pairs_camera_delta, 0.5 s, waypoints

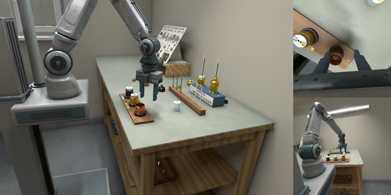R 8 -5 875, -2 92 39, 86 22 -46, 56. Base. Camera 432, 2 -92 -39

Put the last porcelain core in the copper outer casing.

position x=+137 y=-12 z=+57 rotation rx=-0.5 ry=+25.5 rz=+10.7 | base forward=+0 left=+0 turn_left=+0.0
